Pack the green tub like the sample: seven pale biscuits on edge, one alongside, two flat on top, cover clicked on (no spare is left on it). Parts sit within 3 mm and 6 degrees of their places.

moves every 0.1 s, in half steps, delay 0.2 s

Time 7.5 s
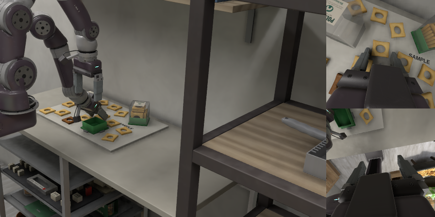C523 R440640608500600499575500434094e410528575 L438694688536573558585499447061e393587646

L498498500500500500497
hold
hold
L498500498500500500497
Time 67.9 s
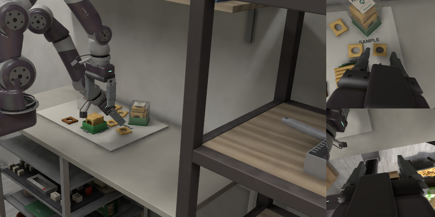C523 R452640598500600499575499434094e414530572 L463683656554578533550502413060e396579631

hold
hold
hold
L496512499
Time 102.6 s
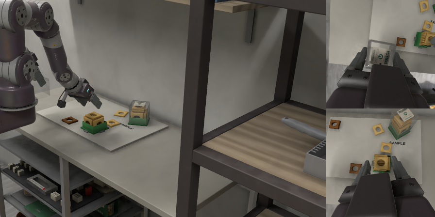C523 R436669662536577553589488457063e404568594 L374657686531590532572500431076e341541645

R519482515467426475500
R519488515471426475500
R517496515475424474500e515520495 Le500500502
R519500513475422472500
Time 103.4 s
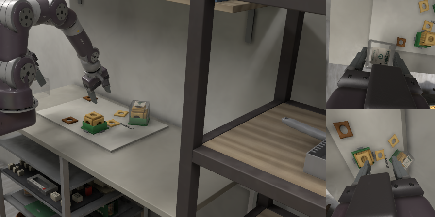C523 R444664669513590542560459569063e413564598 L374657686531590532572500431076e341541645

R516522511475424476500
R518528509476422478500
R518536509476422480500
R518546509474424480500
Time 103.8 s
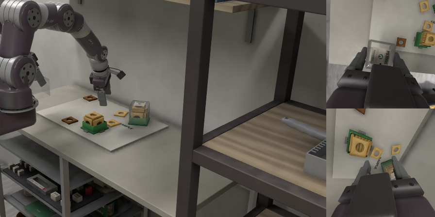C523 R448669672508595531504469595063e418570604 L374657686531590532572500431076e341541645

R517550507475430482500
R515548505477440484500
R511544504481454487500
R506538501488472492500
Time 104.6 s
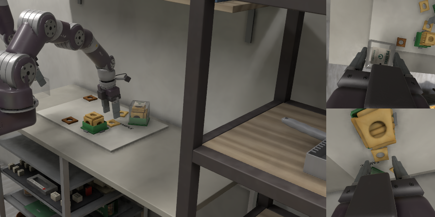C523 R453686675510599509434500575063e423589618 L374657686531590532572500431076e341541645

hold
R502512500
R504528501
R504532501
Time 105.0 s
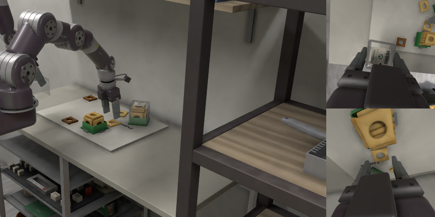C523 R453687675510599509434500575063e423589618 L374657686531590532572500431076e341541645

R502528500
R500520498
R500512498
R500506498
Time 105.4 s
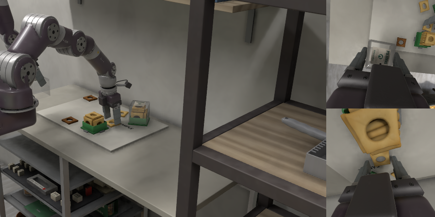C523 R454694675510599509434500575063e424595620 L374657687531590532572500431076e341541645

hold
hold
R500498498500502498497
hold
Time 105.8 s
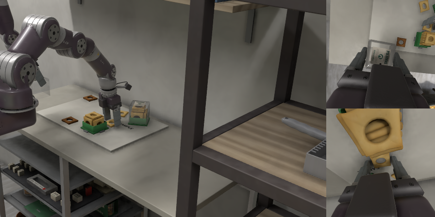C523 R454695675510599509434500575063e424596620 L374657686531590532572500431076e341541645

R498498498500500500497
hold
R499498496500500500497
hold
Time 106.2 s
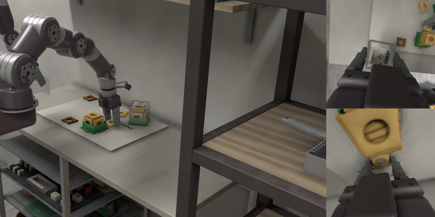C523 R454695676511599509434500575057e424596620 L374657686531590532572500431076e341541645

R500498498502500500497
hold
R500498498500500500497
hold
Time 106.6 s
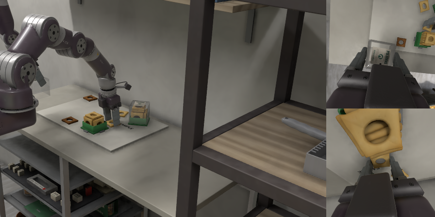C523 R454695675511599509434500575052e424596620 L374657686531590532572500431076e341541645

hold
R500498498500500500497
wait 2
R500480498
R500458498
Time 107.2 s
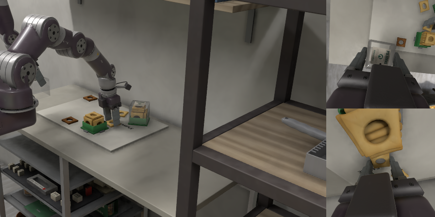C523 R454695675511599509434500575052e424596620 L374657686531590532572500431076e341541645

R497430496
R492412491500498500500
R469404473500494500500e476420468
R443414455500488500500e461418450
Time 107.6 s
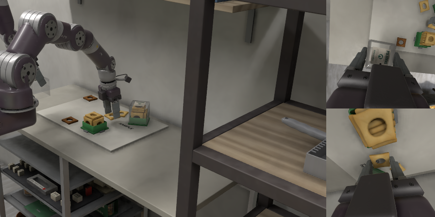C523 R454684675511599509434500575052e423589619 L374657686531590532572500431076e341541645

R430450445498486500500e459436452
R429492443498486502500
R446518457498490502500
R467526473498494500500
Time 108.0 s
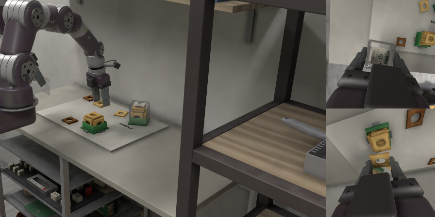C523 R442670666511599511428500570052e416573609 L374657686531590532572500431076e341541646

R485518486498496500500
hold
hold
hold
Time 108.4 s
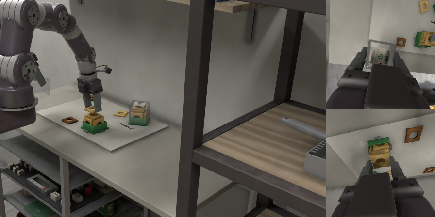C523 R436674662510599510425500566052e412571606 L374657687531590532572500431076e341541646

R498508502500496500500
R501518506500494500500
R501518506500494500500
R501512504
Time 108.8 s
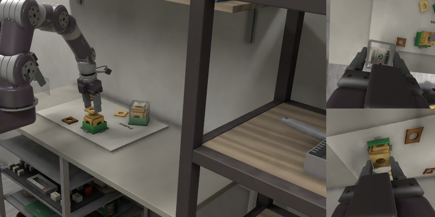C523 R436676662509599510424500565052e412572607 L374657686531590532572500431076e341541646

R500510500502498500500
R500508498
hold
hold
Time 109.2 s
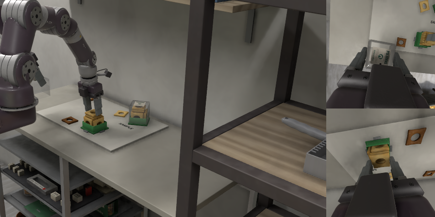C523 R436679663509599511422500563052e413574609 L374657686531590532572500431076e341541646

hold
hold
R500500498500500500511
hold
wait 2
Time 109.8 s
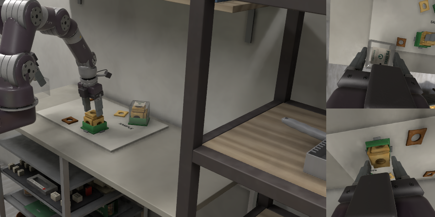C523 R436680663509599511422500563063e413575609 L374657686531590532572500431076e341541646

R497494496 L502498498500498502500
R494484491 L513498494500488502500e505508485
R491472483 L529500489500478500500e518508485
R499470470500504500500 L544500482500470498500
R513474457500510500500 L553500479500462498500
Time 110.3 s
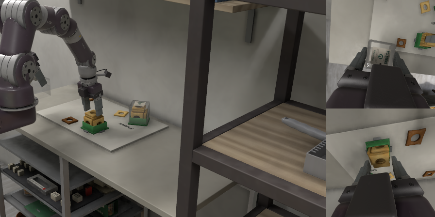C523 R436678663509599511422500563063e413574608 L375657686529590533575500434076e342541644

R522480452500514502500 L557502478500456500500
R536484437498520502500 L569502476500448500500
R549488420498526500500 L580502470500438498500
R558490411500530500500 L587502465500430498500
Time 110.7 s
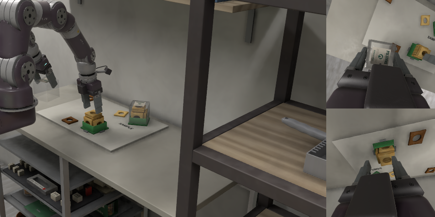C523 R438673655510599511426499568063e413568602 L386657683519590540590500456076e356540645

R561490406500530500500 L590502460500428498500
R564488402498532498500 L596502457500426498500
R567488397498536498500 L602504454500420498500
R573488392498538498500e531476458 L601506452498418498500e540544487
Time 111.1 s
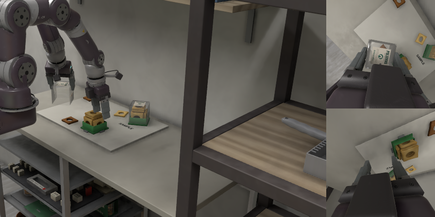C523 R449671637511599510442498581063e416563592 L405658676498589545600501504076e377544639

R572488388498536500500e539472465 L592506456498428498500e561584489
R571486392498536500500 L579506466500440498500
R560488404496532499500 L555504476500456498500
R549490418496528499500 L532500486500470498500
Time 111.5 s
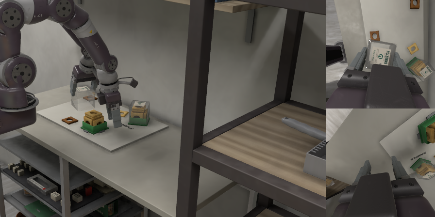C523 R462668617513599507462499593063e423557582 L424659667477590537585500552076e392560635

R534492441498520498500 L511500496502484498500
R524494461498514498500 L502498502
R513496480
hold
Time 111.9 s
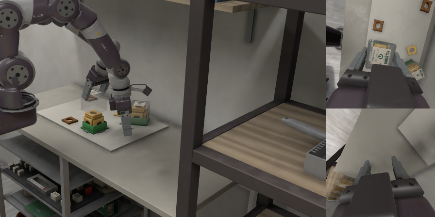C523 R475667598513599503484499599063e427555575 L436660662466590529566501575076e397571634

L496498501
hold
hold
hold
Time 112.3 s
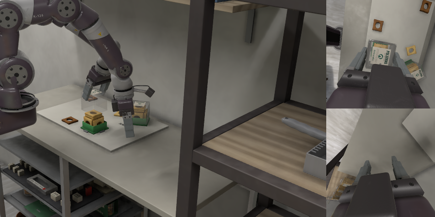C523 R477666595514599502488500599063e428556574 L436660662467590529566500575076e397571634

R494498501 L496498501
L494498501
hold
L496498501
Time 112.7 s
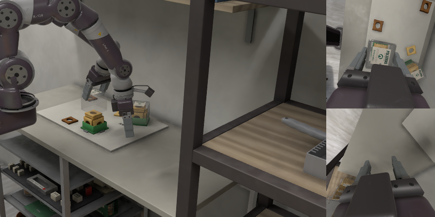C523 R477666595514599502488500599063e428556574 L436660662467590529566500575076e397571634

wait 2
L498504502
L499512506
L502518510
L502518510
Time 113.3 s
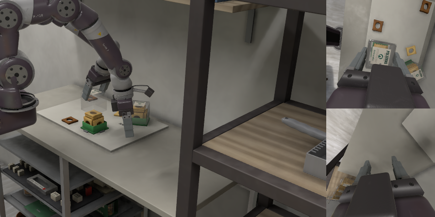C523 R477666595514599502488500599063e428556574 L436660662467590529566500575076e397571635

L501514508500502500500
L503508506
L501504506
L501500506
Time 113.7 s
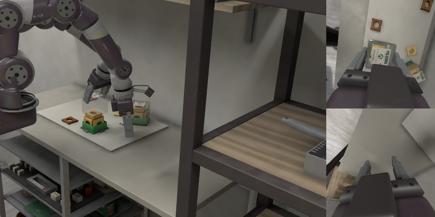C523 R477666595514599502488500599063e428556574 L437664664467590529566500575076e399575636

L501498504
L501498504
hold
L498498502
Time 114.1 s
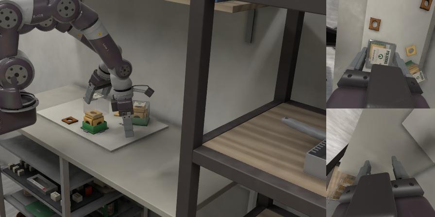C523 R477666595514599502488500599063e428556574 L437665665467590529566500575076e399577636

hold
hold
L496500499
L491502493
L485504486
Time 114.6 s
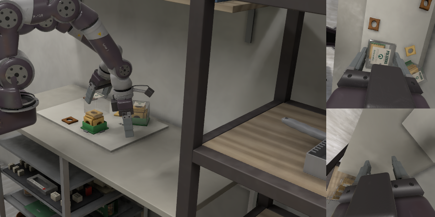C523 R477666595514599502488500599063e428556574 L438665666467590529566500575076e399577637

L486510488
L493518493
L495526495
L496526499
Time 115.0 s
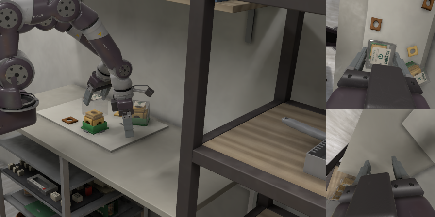C523 R477666595514599502488500599063e428556574 L436666664467590529566500575076e399576636

L496516501
L496506499500500498507
R496496501 L498498498
hold
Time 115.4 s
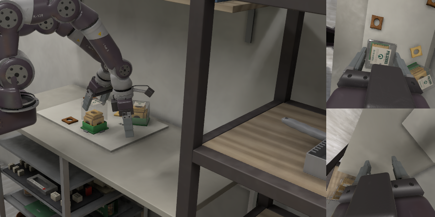C523 R477666595514599502488500599063e428556574 L436672664467590529566500575078e400579636

L498498500500500500507
hold
hold
hold
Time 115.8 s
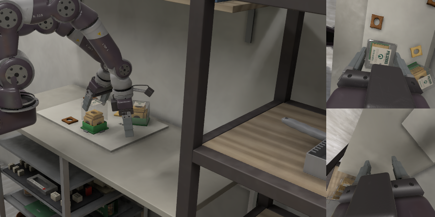C523 R477666595514599502488500599063e428555574 L436672664467590529566500575080e400579636

L496502499
L496506499
L496508501
L498510500
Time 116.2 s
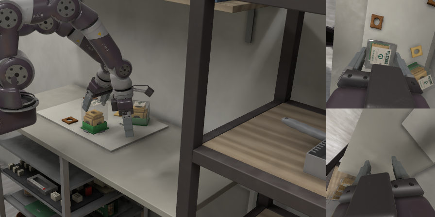C523 R477666595514599502488500599063e428555574 L436672664467590529566500575080e400579636

L498514500
L498518500
L498520500
L496520499
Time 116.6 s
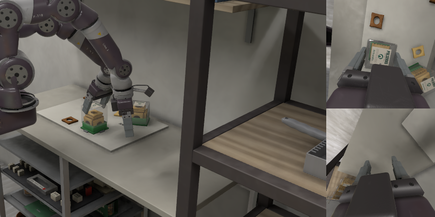C523 R477666595514599502488500599063e428555574 L436675664467590529566500575080e400582636

L498516498
L498510500
hold
L496502501
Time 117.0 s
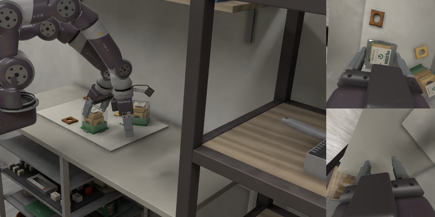C523 R477666595514599502488500599063e428555574 L436680664467590529566500575080e401585636

hold
hold
L496502501500500500490
hold
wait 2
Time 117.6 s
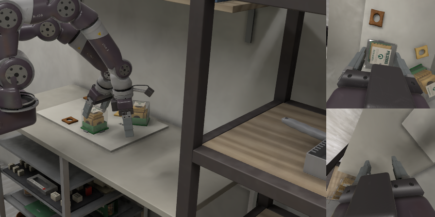C523 R477666595514599502488500599063e428556574 L436680664467590529566500575080e401586636

L496504501
L496508501
L494512501
L494516501
L494518503
L494518501
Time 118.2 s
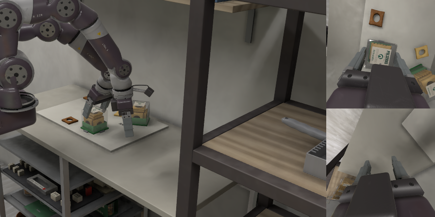C523 R477666595514599502488500599063e428556574 L436680664467590529566500575080e401586636

L494520501
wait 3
L494518501
L494512501
L496506501
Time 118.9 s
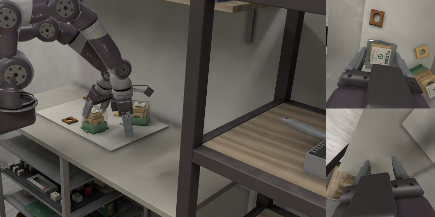C523 R477666595514599502488500599063e428556574 L436680664467590529566500575080e401586636

L496500501
R498498500 L496496499
L496492499
L496490499
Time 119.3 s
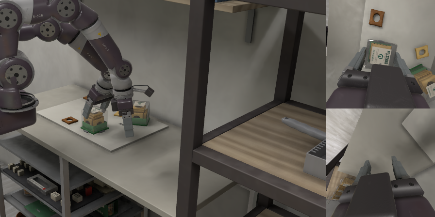C523 R477666595514599502488500599063e428556574 L436680664467590529566500575080e401586636

hold
hold
L498496500
hold
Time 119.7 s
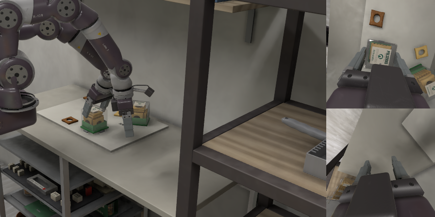C523 R477666595514599502488500599063e428555574 L436679664467590529566500575080e401585636

L498500500
L498504500
L496504499
L496502499
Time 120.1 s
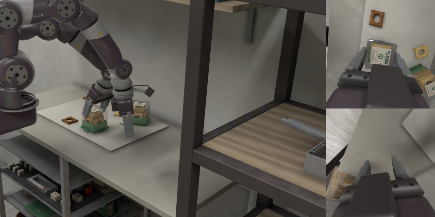C523 R477666595514599502488500599063e428555574 L436679664467590529566500575080e401585636

L498498500500500500514
L498498500
hold
hold
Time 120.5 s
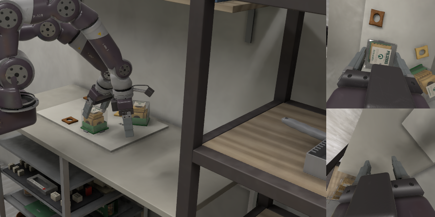C523 R477666595514599502488500599063e428555574 L436680664467590529566500575080e401586636

hold
hold
L496488499
L496470499
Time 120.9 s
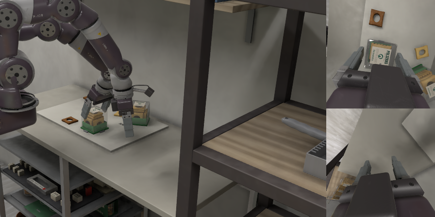C523 R477666595514599502488500599063e428555574 L436680664467590529566500575094e401586636

L501452496
L510436490
L519428480
L529426471
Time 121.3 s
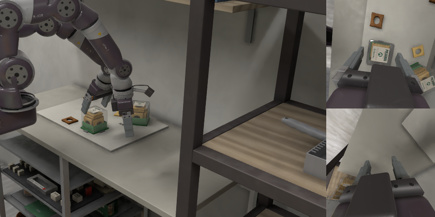C523 R477666595514599502488500599063e428556574 L436673663467590529566500575094e400581636

L531436470
L524452477
L512472488
hold
